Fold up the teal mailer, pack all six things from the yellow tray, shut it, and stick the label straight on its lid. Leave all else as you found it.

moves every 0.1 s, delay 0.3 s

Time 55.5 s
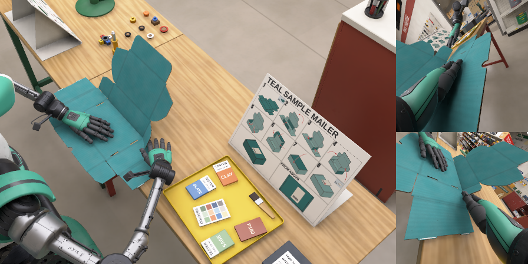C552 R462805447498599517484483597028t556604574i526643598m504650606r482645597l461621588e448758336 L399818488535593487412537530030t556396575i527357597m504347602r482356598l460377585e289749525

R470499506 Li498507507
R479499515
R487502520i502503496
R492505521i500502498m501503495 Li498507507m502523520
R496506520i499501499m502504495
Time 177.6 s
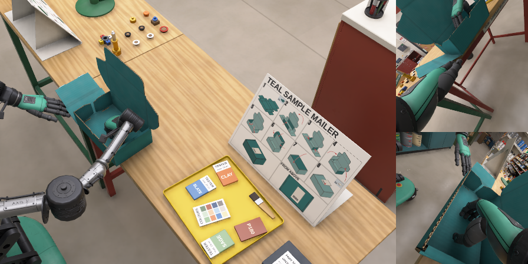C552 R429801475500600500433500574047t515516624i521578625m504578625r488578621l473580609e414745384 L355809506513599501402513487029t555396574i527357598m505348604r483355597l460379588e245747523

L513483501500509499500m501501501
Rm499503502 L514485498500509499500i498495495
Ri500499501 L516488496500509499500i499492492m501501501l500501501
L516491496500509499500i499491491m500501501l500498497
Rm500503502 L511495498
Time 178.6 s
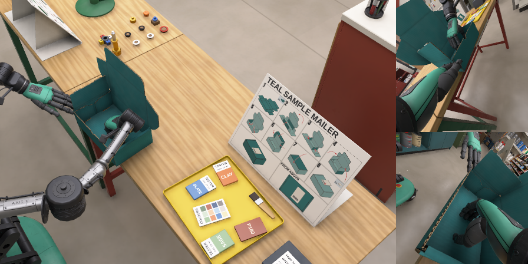C552 R429801475500600501433499574047t515515624i520577626m504577626r488578621l473580609e414745384 L364798505514599499401514510029t555396574i525358599m504347602r483355597l461379588e251746525

Ri501500500 L488507513i502497496
hold
Li501499499
L502501500i501500500
Rt500502501
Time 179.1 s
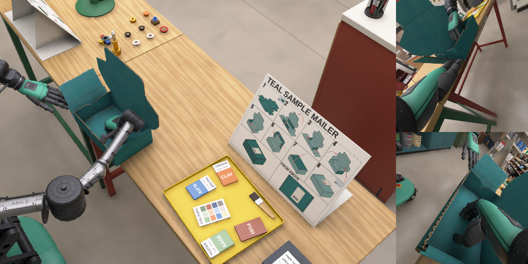C552 R429801475500600500433499574047t515516624i521578626m504577625r488578621l473580609e414745384 L356802513514599498402514512032t555396574i527352591m504347602r483355597l461379588e244743523

Rm501505502 Li499503504l500501500
Lt512509505i498506508m500503503r500501501
Rm501505501 Lt523535522i496520521m500512511r501507507
Rt500501500 Lt513565540i495529525m500526519r502516514l503502502
Lt477588545i496530522m500532518r504524518l507508507
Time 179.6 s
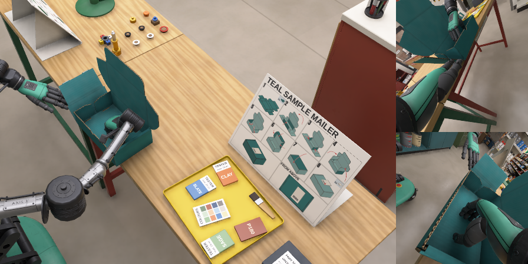C552 R429801475500600500433500574046t515516625i521578626m504578625r488578621l473580609e414744384 L356802513514599498402514512032t556397574i527353593m504347602r483355597l461381590e244743523

Rm500504501 Lt445584531m500530512r504529517l508508507
Lt450556512i499514507m500520506l507509507
Ri500499500 Lt469528499m500513502r501514505l504505504
Lt489512497
L504499504500501499500t491505499
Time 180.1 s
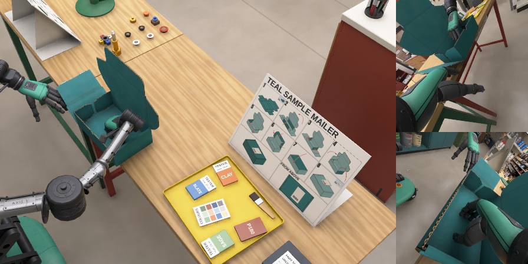C552 R429801475500600500433500574047t515516625i521578626m504578625r488578621l473580609e414744384 L356802513514599498402514512093t539494626i522388622m504384624r487384619l469391599e244743523

L515491514499506495500
L526483523498510490500
Rt500500499 L529483526497511487500
Rm500503501 L528486523496510486500t500498501i500503501m500503500r500503500l500501500
L527487520496509485500t500498501
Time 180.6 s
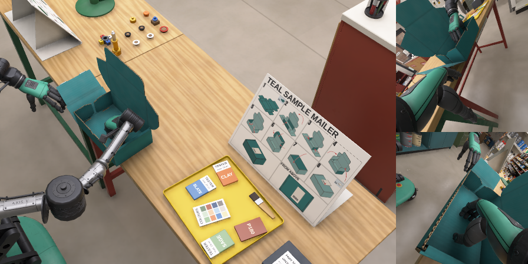C552 R429801475500600500433500574047t515516625i521578625m504578625r488578621l473580609e414744384 L360800516519598496403519517096t516512623i521394624m505394625r487393621l472397603e247745524

Rt500501500i500499500 L526488516495508484500r500502500
Rm500504502 L524488508494507484500
L522487500494507485500t500497501i500503501m499503500r500503500l499499500
Rt500502501 L522486493495507487500t500494501i499504501m500502500e517513502
L523487488496508490500t500488503i499507502m500503501r500505500l499501500
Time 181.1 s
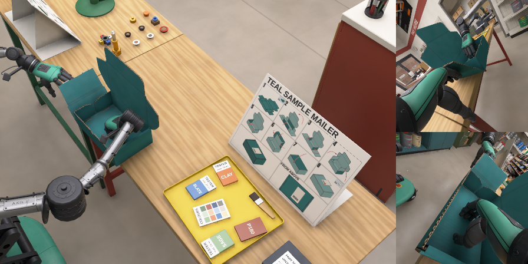C552 R429801475499600501433499574047t515515624i521577625m504578625r488578621l473580609e414745384 L375791526543589484416546531096t515510624i521397625m504397625r487396621l473401605e256752526

L524487486496509491500t500478503i499511501m500506500
L523489486495509492500t500480502i500510501m500506500r500505500l500503502e525524497
L522491485495508493500t501477500i500511500m500507500e525526494
L522495485496507494500t501486499m500505500r500505500l501503502e525523493
Rt501502501 L522497484496506494500t501488498i500506499m500506500r500504500l501503502
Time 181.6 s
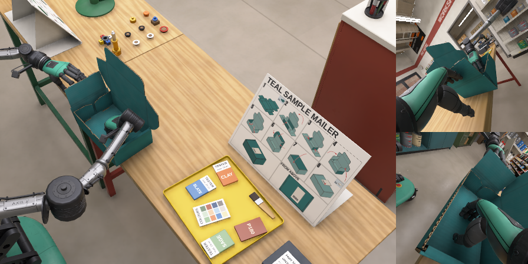C552 R429801475500600500433500574047t515516624i521577625m504578625r488578621l473580609e414745384 L387783520556576469433565537073t515494627i520409628m504402626r487401621l472402605e267761526

L521501484496504495500t501490496i500509498m500512499r500506500l501505502
Ri499500500 L518503486497503495500t499515498i501496498m500507500r500509500l500507502
Rt501502500 L515504488497502496500t499511499i501499498m500511500r500514500l500514502e515516491
Ri500501500 L513504490498502498500t499516500i501490499m500501500r500507500l499505501e514513493
L512504492501502501500t499505500m500502500r500503500l500503500
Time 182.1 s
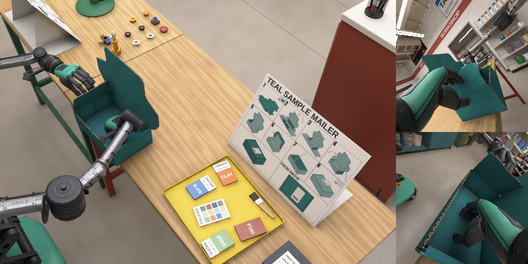C552 R429801475500600500433500574046t515516625i521577625m504578625r488578621l473580609e414744384 L397780511560567457445574539037t517471624i520425626m504414625r488409621l473407608e279770522

L510506494506503507500t500506500i501489500m500497500r500497500l500497500
L508507496509502512500t500503500
L505505498506501509500i501495501
Lt500501500i500501501m500497500
Li499504501
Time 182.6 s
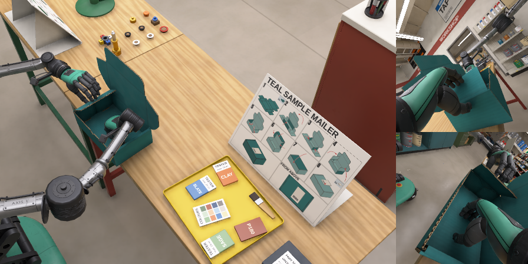C552 R429801475500600500433500574047t515516625i521578625m504578625r488578621l473580609e414745384 L403782507556570456445571544057t515489624i521415624m504418625r488417621l472414609e285770522

hold
Lm500498501
Rt501501499 L503503501502500502500t500497500i500503500m500502501r500502500l500502500
Rm499504501 L504506500506502507500t500496500i500502500m500501500
L506510499510504512500t501489499i500505500m500503499r500504500l500504500
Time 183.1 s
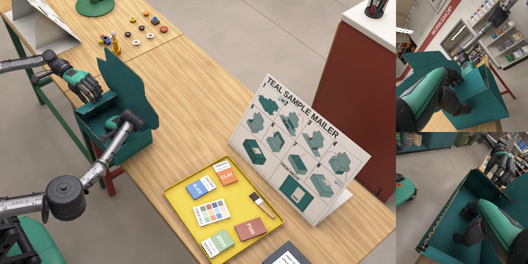C552 R429801475500600500433500574047t515516625i521578625m504578625r488578621l473580609e414745384 L403783506552574458442567546061t515490624i521414625m504415625r488416621l472414609e286769522

Rt501502500 L506514499511505515500t501483498i500509500m500506499r500504500l500503500
Rm500504502 L506516499511506515500t500491499i500505500m500505500
L507519499511507515500t500498500i500501500m500502500
L507521499511508514500
Rt502503501 L506521500510508514500m500499500
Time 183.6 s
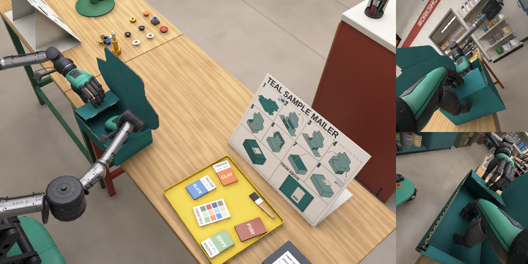C552 R429801475500600501433499574047t515515624i521578625m504578625r488578621l473580609e414745384 L403787507536587467435549558048t516481624i521419626m504417625r488420621l472418609e293762524

Ri501501501 L505521501510508514500t500495500i500504500m500504500r500505500l500505500e528487492
L504520502509507513500i500505500r500501500e527487491
L503516503508505512500
L503510503508504510500t500496500i500504500m500503500r500501500l500503500
L503506502508503507500t500495499i500505499m500504500r500501500
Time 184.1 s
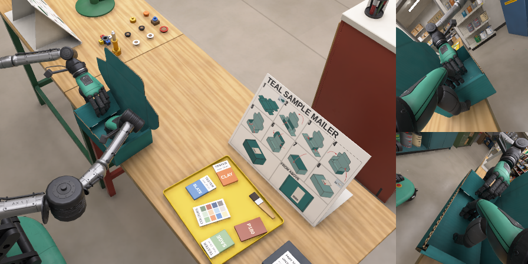C552 R429801474500600500433500574047t515516624i521578626m504578625r488578621l473580609e414745384 L405797507508598481436520574046t516481624i521420625m504420625r488422621l472421610e308755520

L502503502506501505500t500494499i500506499m500504500l500503500
L501502502504500503500t500493499i500506499m500504500r500501500l500503500
L500501503t500492499i500506500m500504500
Rt501501500m500503501 L500500504499500499500t500492499i499506500m500504500r500501500l500502500
L499500504t500491498i499507499m500505499r500502500l500502500
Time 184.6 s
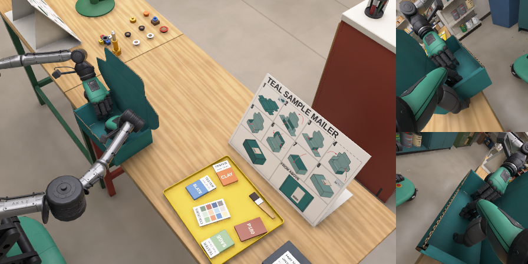C552 R429801474500600500433499574047t515516624i521578626m504578626r488578621l473580609e414745384 L404800508493600493438501578035t516475623i521425625m504425625r488423621l472426610e315752517

Ri500500499 L499500503498500499500t500490498i499509499m500505499l500503500
L500499503498500499500t500490497i500510498m500506498r500502500l500504500
L499499504498500498500t500490497i500511498m500507499r500502500
L499498504498500498500t500488497i500511498m500507499r500502500
L499498505498500499500i500512497r500502500l501501500
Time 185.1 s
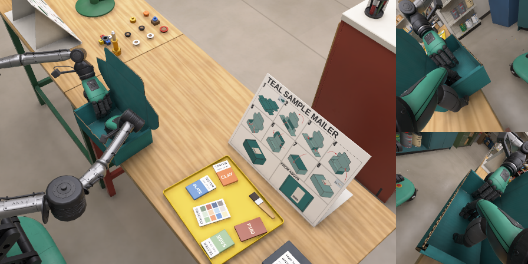C552 R429801475500600500433499574047t515516624i521578625m504578625r488578621l473580609e414745384 L404800510495600492438503578026t516469623i521428625m504428625r488425621l472430610e313753518

Rm500502502 Lt500487496i500514497m500508498r500502500l501502500
Lt500486495i499516496m500510497r500502500
Rt501500501 Lt501485495i499516496m500510497r500503500l500502500
Rt501500501 Lt501484495i499516496m500511497
Rm500501502 Lt501482494i500516496r500503500l500501500
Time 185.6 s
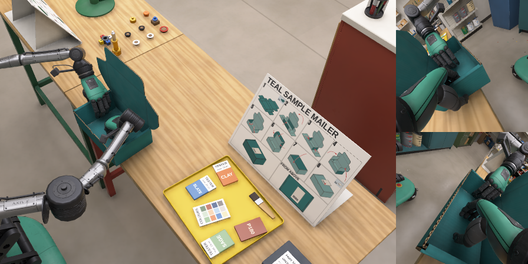C552 R429801475500600500433500574046t515517624i521578625m504579625r488578621l473580609e414745384 L403800510497599490438506578023t516467623i521429626m504429626r488428621l473433610e312753518

Rt501499500 Lt501481493i500516496m500509497r500503499l500502500
Rt501499500 Lt502480492i500516495m501509497r500503499l500503500
Lt502480492i499515495m501509497r500503499
Lt502479491i499515495r500502500l500502500
Rm500502501 Lt502478490m500507497
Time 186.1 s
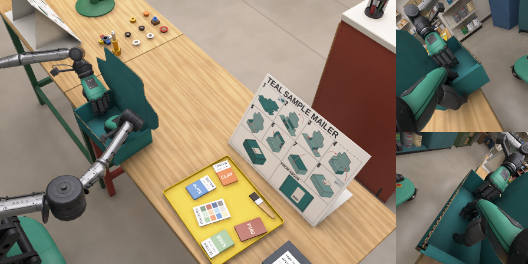C552 R429801475500600500432500574047t515516625i521578625m504578626r488578621l473580609e414745384 L403800511497599490438506578014t516464623i521435625m504435625r488433621l473435610e312753518

Lt503478490i500513496m500506498r500501500l500502500
Lr500502500
Rm500503501 Lt503479491m500504499l500502500
Rt500501500 Lt503478490i499512496m500505498l500502500
R501516497 L502497498499500499500t503477490r500501500
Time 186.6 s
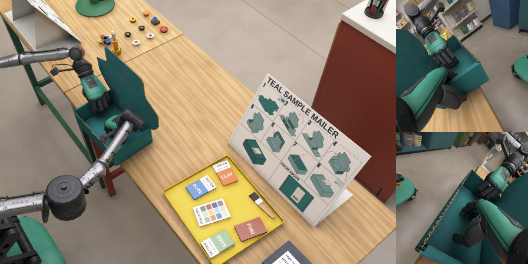C552 R429801475500600500433500574047t515515624i521578625m504577625r488578621l473580609e414745384 L402800511497599490438506578004t515460622i521441624m504441623r488435621l472439610e312753518

R500517497 L502495498m500506498r500501500l500502500
R500518497t500501501i500500501 L502494498498500499500t503476489i499513495
Rm500503502 L503494499r500501500
L503494499498501499500t503475489i499514495m500507498r500501500l500501500
L503493499
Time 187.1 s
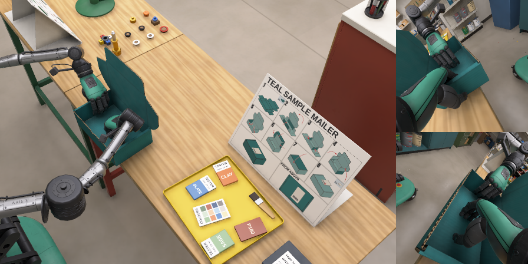C552 R429801475500600500433500574047t515515624i521577625m504577625r488578621l473580609e414745385 L402800511498599489438507578004t515460623i521441624m504442624r488437620l472442610e311753519

R501519496 L503493498499500499500
Rt500502500 Lt504474488i500515495m500508497r500501500l500502500
Ri499501501 L503495499
Ri499502501m500504502 Lt504473487i500515494m501508496r500501500l501503499
hold
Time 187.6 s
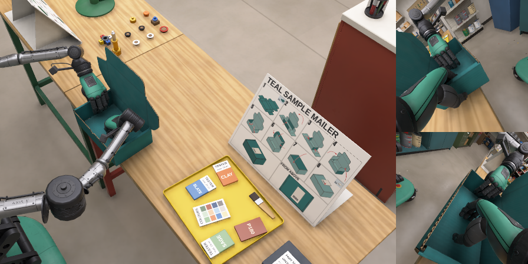C552 R429801475499600501433499574047t515515625i521577625m504577625r488578621l473580609e414745384 L402799511499599487438509578004t515461623i520442625m504442625r488439620l472442610e311754519

hold
R501518497t500502500m500504502 L503498499501500501500
R501517497 L503501498502500502500
R500516497 L503503498503500503500
R500514498 L503504498503500503500
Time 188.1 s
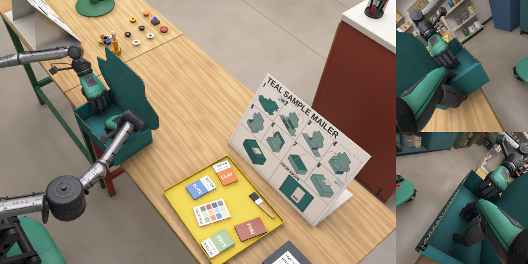C552 R429801475499600501433498574047t515516625i521577626m504578626r488578621l473580609e414745384 L403799511498599488438508578004t516461624i521442625m504443625r488439620l472444609e312753519

Ri500501499 L503505498503500503500r500501500l499500500
Rm500504501 L503507498503500503500
hold
L502507499501500502500t502479491i499510496m500505498
Ri500499500 Lt501493498i500503499m500502500
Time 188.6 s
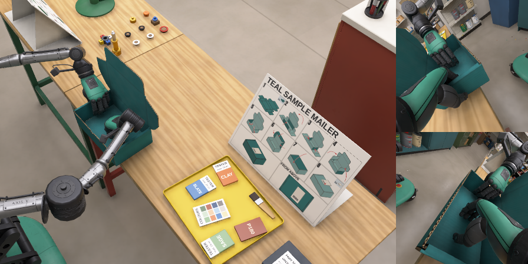C552 R429801475500600501433499574047t515516625i521578625m504578626r488578621l473580609e414745385 L403800511494600493438501578003t516461624i521443625m505443624r488440620l472444609e313752518

Lt500501500i500499500m500499500r500499500
Lt500501500r500498500l500498500
Lt500501500i500498500m500497500r500497500l500497500
Rm501503501 Lt500501499i500497500m500497500r500496500l500497500
Li500497500m500497500l500497500
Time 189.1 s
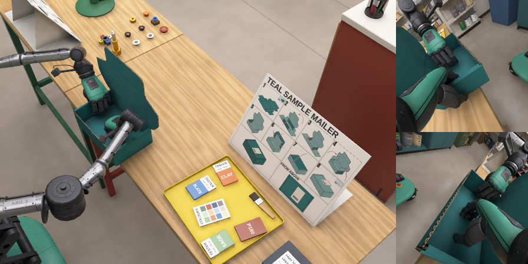C552 R429801475500600500433500574047t515516624i521578625m504578625r488578621l473580609e414745385 L403800511493600494438500578008t516465624i521442625m505443624r488440620l472444609e314752517

Rt500500499 L502502500i500499500m500499500r500500501
Lr500503500
Ri500500501m500502502 Lr500504500
Rt500501500 L501500501
Rt500501501
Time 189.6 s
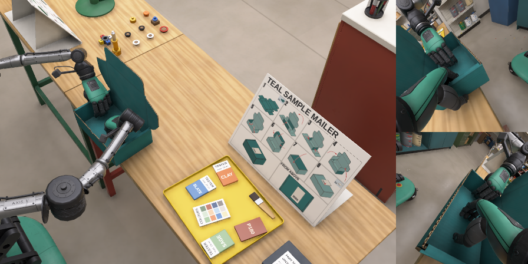C552 R429801475500600500433500574047t515516624i521578625m504578625r488578621l473580609e414745385 L403801511492600494438500578012t516467624i521439625m505440624r488437621l472440609e314753517

L501500500
L501500500
hold
Ri501501500
hold
Lt500498500
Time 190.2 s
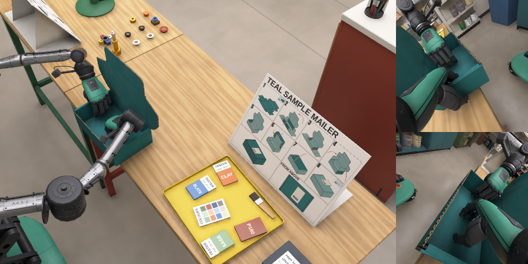C552 R429801475500600501433499574047t515516624i521577626m504578626r488578621l473580609e414745384 L403801510492600494438500578012t516467624i521440625m505440624r488440621l472440609e314752517

hold
Lt500503500i500496500m500497500r500496500l500495500
Ri500501500 L502500501t500509501i500492501m500492501r500492501l500489500
Rm500503501 Lt500510501r500492501l500491500
L502500500t500507501l501494500
Rt499501501i500502500 Lt500502500i500498500r500497500
L502500500
Rm500502501 L502496501l500499500
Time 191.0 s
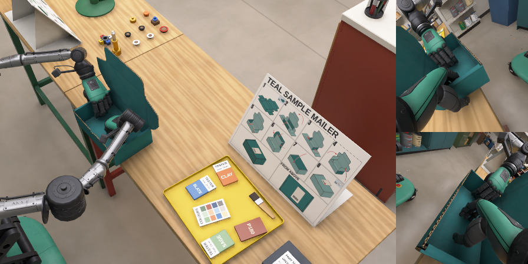C552 R429801475500600501433499574047t515516624i521577626m504578625r488578621l473580609e414745384 L403801510492600494438500578028t515475625i521432626m504432625r488432622l472430609e314752517

L501478501
Rt499499500 L501459501501500500500e499479505
L499453502504500501500e498474505
Ri500501500 L496460503507499502500e496477505
L492476505511498503500e491482506
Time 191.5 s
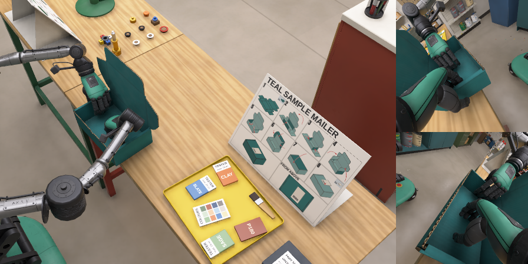C552 R429801475500600500433500574046t515517625i521578625m504578625r488578621l473580609e414745385 L403791510493600495438499578029t516475624i521431626m504432625r488430621l473429609e314748518

L490492506514497504500
Rm500501501 L493505505510498503500
L498511502504499501500
L500511502501500501500
L499508504501500502500
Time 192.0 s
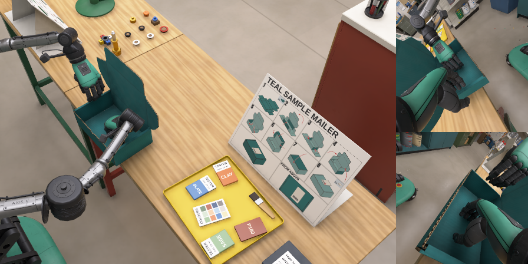C552 R429801475500600500433500574047t515516625i521578625m504578625r488578621l473580609e414745385 L399780513488598513435483574029t516475624i521431626m504432625r488430621l473428609e310739521

Rt500499500i500501500m501501501 L498510505502500502500
L498511505502500502500
L499511505i500498501m499499500
hold
Li500495501
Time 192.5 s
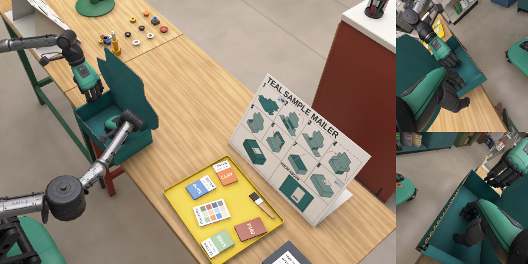C552 R429801475500600500433500574047t515516624i521578625m504578625r488578621l473580609e414745385 L398782513488598515435480574027t516475624i521434625m504433625r488430621l473428609e310740522

Lm500496502
L501507502i500494501
L502501501499500501500i500493501m500495502
L503495500498500500500m500495503
Ri499501500 L506494497i501494501m500496502
L507498495501500501500m500499501
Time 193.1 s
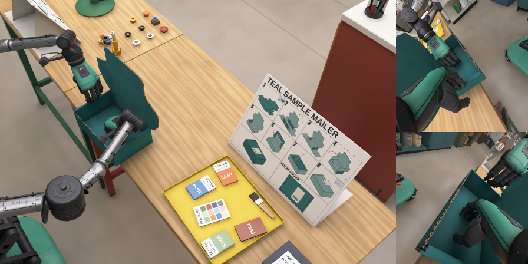C552 R429801475500600500433500574047t515516624i521578625m504578625r488578621l473580609e414745385 L397782514487598515435480574028t516475624i521432625m504432625r488430621l473428609e309740522

R501513497 L505505496501500501500i500502500m500502499
L503509499i500504500
L501509501i499504499
L500508502
Ri500500501 L500509503501500501500m500501500
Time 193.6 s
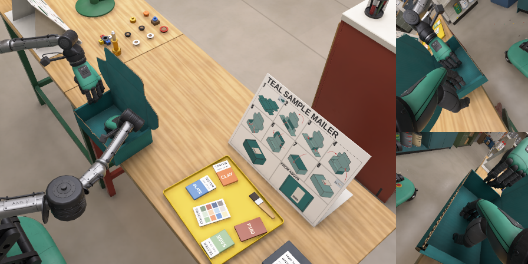C552 R429801475500600500433500574047t515516624i520578625m504578625r488578621l473580609e414745385 L399782512487598514435481574031t516475624i521429626m504430626r488430621l473428609e311740521

Rm500501502 L499509504501500502500i500501500
L499509504
Ri501500500m500500501
hold
Rt500498501 Lm500499502
